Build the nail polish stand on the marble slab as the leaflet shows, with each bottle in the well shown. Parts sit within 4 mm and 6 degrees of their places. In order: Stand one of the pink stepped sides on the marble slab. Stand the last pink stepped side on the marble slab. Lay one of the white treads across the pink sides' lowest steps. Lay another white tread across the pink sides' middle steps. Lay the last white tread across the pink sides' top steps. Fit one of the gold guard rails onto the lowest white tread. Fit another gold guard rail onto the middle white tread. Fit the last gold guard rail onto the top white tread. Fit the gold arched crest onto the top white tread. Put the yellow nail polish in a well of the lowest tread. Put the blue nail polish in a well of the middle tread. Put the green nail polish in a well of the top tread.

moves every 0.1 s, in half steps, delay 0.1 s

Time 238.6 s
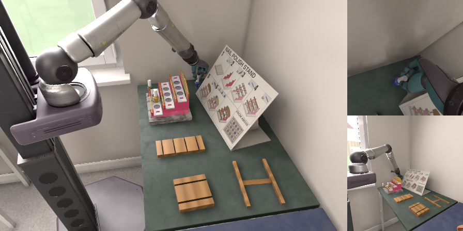C542 R528681529500600500572500569010t515534625i524559625m506559626r491540558l479539553e471564462

R499476497r499501499l500501499
R499464497500498500500
R496444499500494500500
R495418496500488500500r500502499l500501499
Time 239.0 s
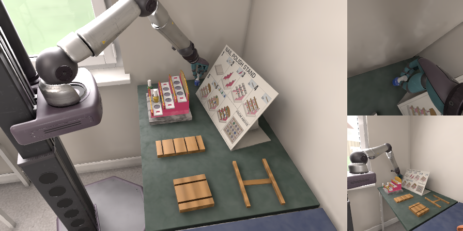C542 R528677529500600500572500570010t515534625i524559625m506559626r490541557l479540552e472561460

R487392490500478500500
R478370485500468500500
R465358475502462501500
R451356466502460501500e524432363
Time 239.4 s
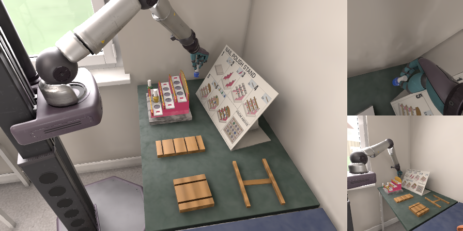C542 R526659527500600500561500579010t515534625i524559625m506559626r490543556l478541551e475550446

R435366451502460501500e512434361
R421380439500460500500e503438361
R407402425500458500500e494446362
R399422413500458500500e489454363
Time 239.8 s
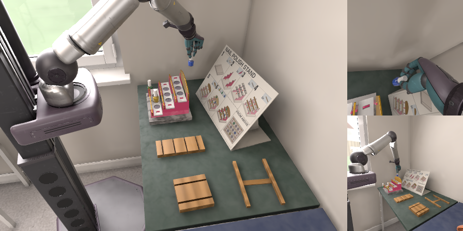C542 R517641520500600501545499589010t515534625i524559625m506559626r490543556l478541551e476541430

R392448404502458501500
R391470395502458501500
R393496389501460503500
R400516383501460503500
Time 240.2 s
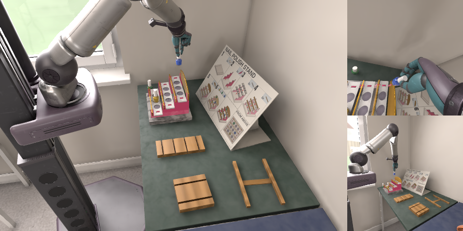C542 R499633503501600501522499598010t515534625i524559625m506559626r490543556l478541551e474534404

R411540381501460503500
R425558378501458503500
R452578382499460502500
R479588391499462502500
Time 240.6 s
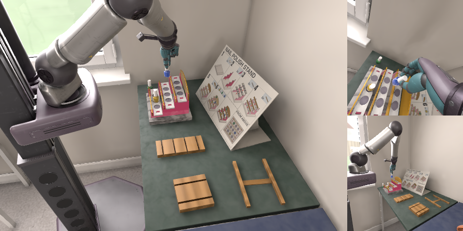C542 R487641485500600501500499600010t515534625i524559625m506559626r490543556l478541551e475542384

R502584413500472500500
R516570438502482501500
R516546463500490500500
R512524481
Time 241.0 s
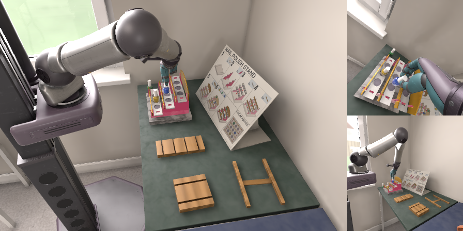C542 R488653473499600502487498599010t515534625i524559625m506559626r490543556l478541551e479556372

R506510491
hold
hold
hold
hold
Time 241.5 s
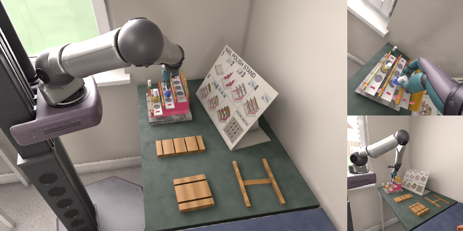C542 R489654472499600501486499599010t515534625i524559625m506559626r490543556l478541551e479558371

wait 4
R497500501
hold
hold
hold
R498512499502500501500
R498524499504500500500e509530493
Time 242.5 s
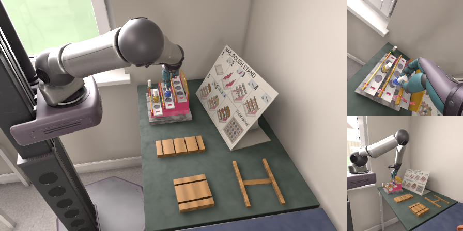C542 R489655472499600501486499599010t515534625i524559625m506559626r490543556l478541551e480558371

R498530499
R498526499
R498520499
R498516499
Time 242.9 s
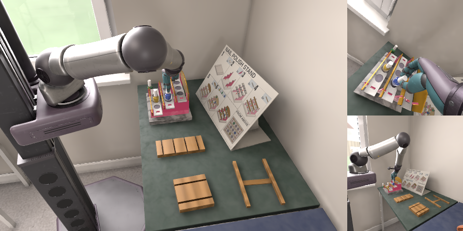C542 R489659472499600503486497599010t515534625i524559625m506559626r490543556l478541551e481562371

R498512499
R498510499
hold
hold
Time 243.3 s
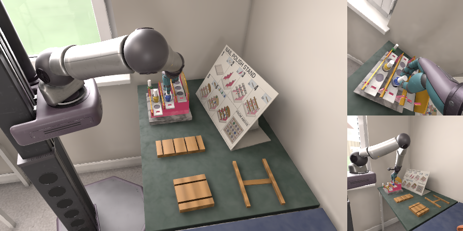C542 R489661472499600503486497599010t515534625i524559625m506559626r490543556l478541551e482563371

hold
Rt500505499i499497499m500497499
Rt500499500i500499500m500499500
Rt500498500i500502500m500502500
Rt500496500i500505500m500505500
Rt500492500i500509500m500510500r500499502l500499501
Rt500494500r500497503l500498505
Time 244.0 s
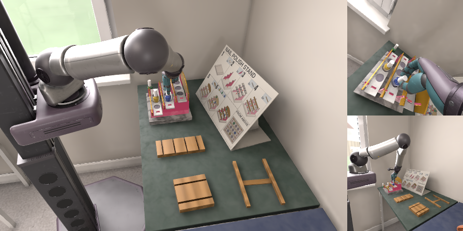C542 R489661472500600503486497599015t515531625i524562625m506561626r490543556l478541551e482563371

Ri500504500m500504500r500498506
Rr500499504
Ri500499500l501500502
Rr500500502l501500502
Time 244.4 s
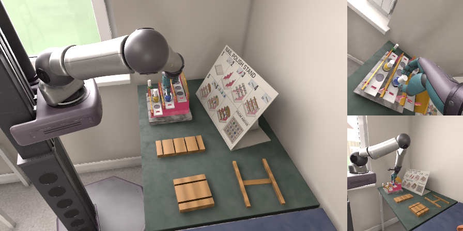C542 R489661472500600503486497599028t515526625i524568626m506569626r490540562l478539556e482563371

hold
Rr500500502l500500502
Rr500500502
Rr500500502l500500502
Rr500500502
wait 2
R498490499
R498478499
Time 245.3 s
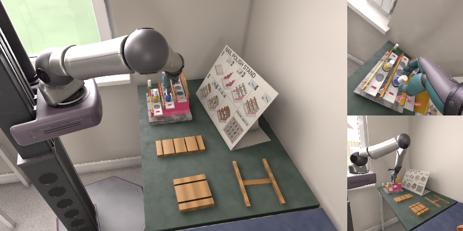C542 R489661472500600503486497599027t515525625i524567626m506569626r490540566l478539560e482563371

R498464499
R495454502
R484452519500506500500
R467458541500514500500
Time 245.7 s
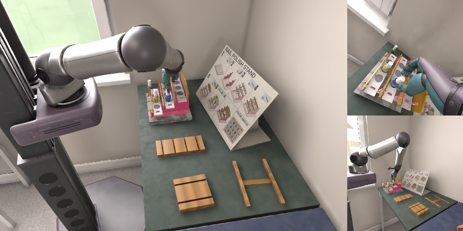C542 R489656473500600503486497599027t515525625i524567626m506569626r490540566l478539560e480559371

R451480571497524501500
R439502594497530501500
R438520604497532501500
R441526601500532500500
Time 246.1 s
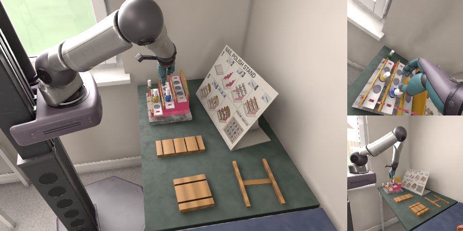C542 R481654483499600501499498600027t515525625i524567626m506569626r490540566l478539560e478542394

R447528597501532498500
R449532596501532498500e420446726
R450536601501532498500e417476710
R448546604499534497500e411500699
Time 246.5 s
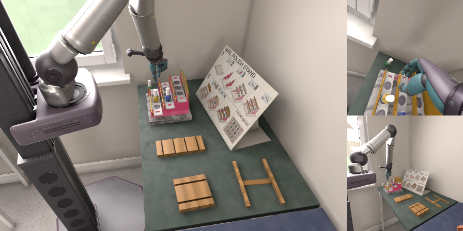C542 R473659499498600501516499599027t515525625i524567626m506569626r490540566l478539560e468532430

R446554610499536497500e399520697
R447558602499534497500e402532674
R457554582499526497500
R468542554499516497500
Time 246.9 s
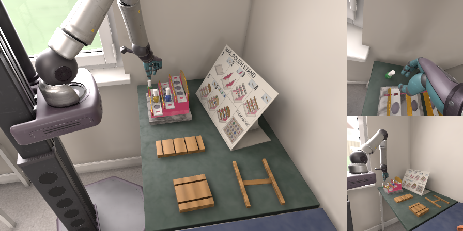C542 R465668516499600501534500594027t515525625i524567626m506569626r490540566l478539560e454535457

R483526528
R491512512500504500500
hold
R496502500
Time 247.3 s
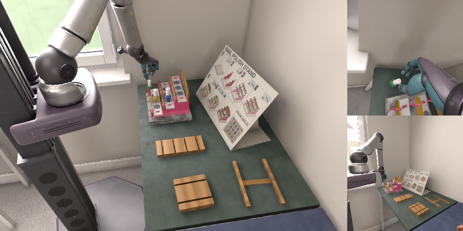C542 R462672521500600500539500592027t515525625i524567626m506569626r490540566l478539560e450538463

hold
hold
hold
hold
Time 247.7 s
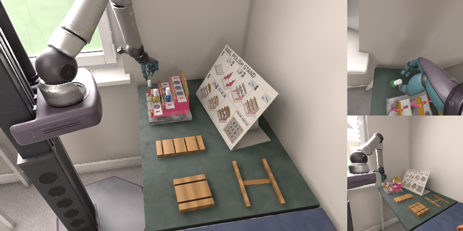C542 R462672522499600500539500592027t515525625i524567626m506569626r490540566l478539560e450538464

hold
hold
R500498496
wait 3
R501512496
R502526494501500498500
R502538494
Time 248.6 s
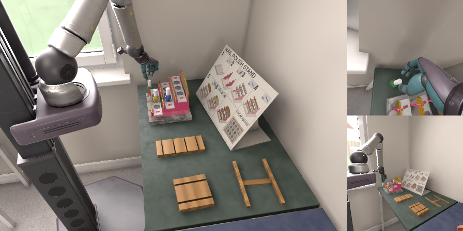C542 R462673521499600500539500592027t515525625i524567626m506569626r490540566l478539560e451540464

R502542494
R501536496
R499528497
R499516497
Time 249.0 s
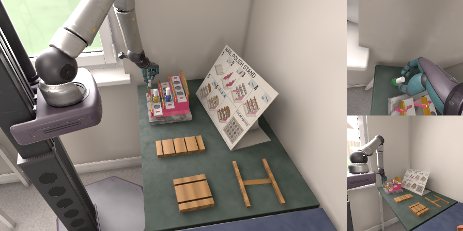C542 R463679521500600500539500592027t515525625i524567626m506569626r490540566l478539560e453545467

hold
R499502497
Rt500506500i500494500m500494500
hold
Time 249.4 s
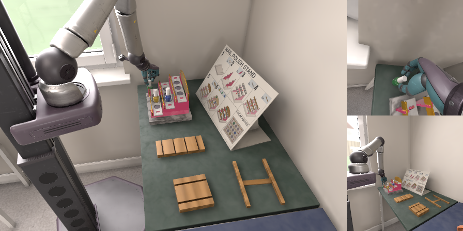C542 R463681521500600500539500592027t515526625i524567626m506568626r490540566l478539560e454546467

Rt500506500i499494500m500494500
Rt500505500i499494500m500494500
Rt500505500i500494500m500494500
Rt500501499i500499499m500494499
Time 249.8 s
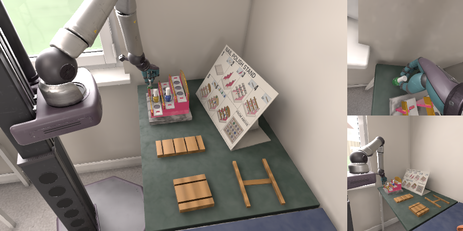C542 R463681521500600501539499592013t515532625i524560626m506561626r490540566l478539560e454546467

Rt500504499i500497499m500498499
Rt501509497i499495498m500497498r500500499l501500499
Ri499495499r500500497l501500497
hold
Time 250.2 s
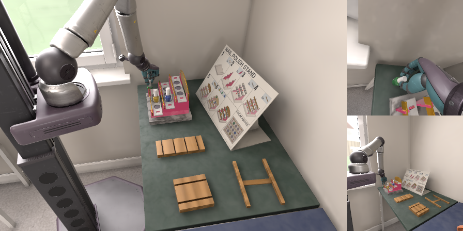C542 R463681521500600500539500592010t515533625i524559626m506558626r490540565l479539559e454546467

Rr500500497l500500497
Rr500500497
Rr500500497l500500498
hold
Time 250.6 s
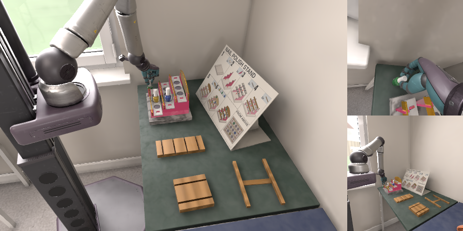C542 R463681521500600501539499592010t515533624i524559626m506558626r490540561l479539556e454546467

Rt501509498i499495498r500501498l500501498
Rm500496498
R499492497r499501498
R499486497r499501498l500501499
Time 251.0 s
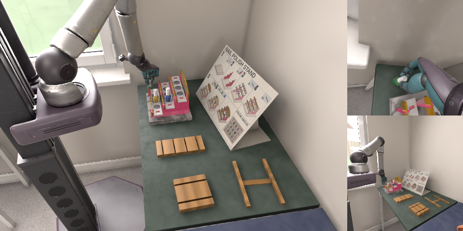C542 R463681521500600500539500592010t515533625i524558626m507558625r490541559l478540553e453546467

R499476497
R499466497t501510497r500501499l500501499
R501450496500496500500
R507432494500488500500
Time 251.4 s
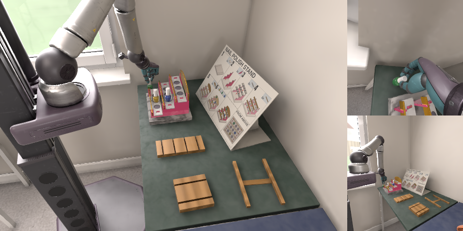C542 R462677521500600500539500592010t515533625i524559626m507558625r490542557l478541552e452542465

R518408486500480500500i499494498r500501499l501500499
R531392476500472500500m499495498
R546388464500468500500l500500499
R561392455500466500500t502510497
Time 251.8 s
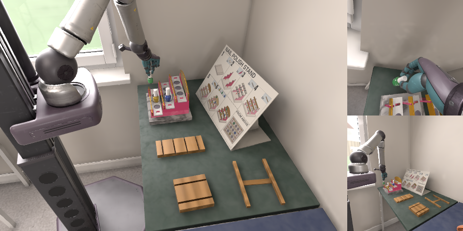C542 R466662518500600500527500596010t515533624i524559626m506558625r490543557l478541551e456532450

R575402446500464500500
R587412437502464501500
R597424433502464501500
R605438430502466501500
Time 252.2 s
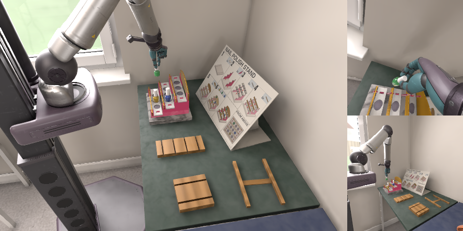C542 R478648510500600500508500600010t515533624i524559626m506558625r490543556l478541551e471532421

R610456427502466501500
R608476428502468501500
R587500442502474501500
R559518459502482501500
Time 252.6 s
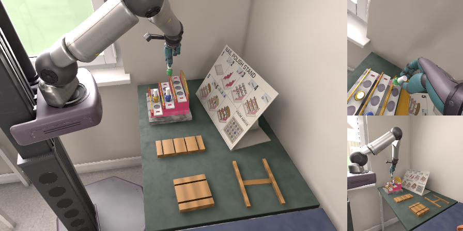C542 R493643500500600501492499600010t515533624i524559626m506558625r490543556l478541551e480542403

R532522478
hold
R506506496
hold
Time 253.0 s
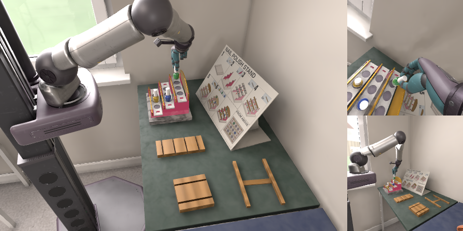C542 R499646497499600501486499599010t515533624i524559626m506558625r490543556l478541551e485551396

R499500497
hold
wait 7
R497512501503498499500
R497526501
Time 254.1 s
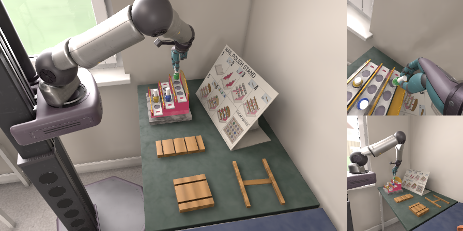C542 R500646496499600501486499599010t515533624i524559626m506558625r490543556l478541551e485551396

R497532501503498497500
R498526499
R498520499
R498514499
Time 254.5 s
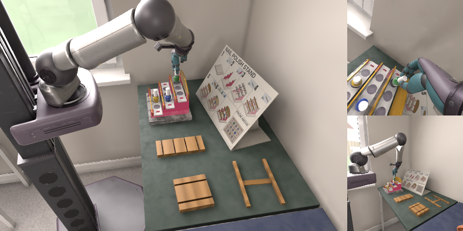C542 R500651497500600503485497599010t515533624i524559626m506558625r490543556l478541551e486554396

R498512499
R498510499
hold
hold
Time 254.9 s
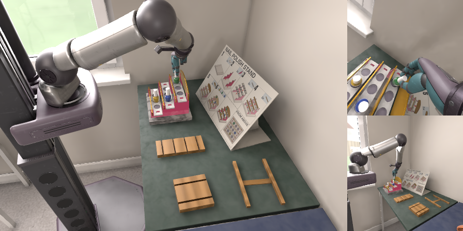C542 R499653497500600503485497599010t515533624i524559626m506558625r490543556l478541551e487555396

hold
Rt500508498i499495499m500497499r500500499
Rt500503500i500498500m500499500r500500499
Rt500499500i500501500m500501500r500500501
Rt500497500i500503500m500503500r500500501
Rt500495500i500505500m500505500
Rt500492499i500509499m500510499r500500503l501499504
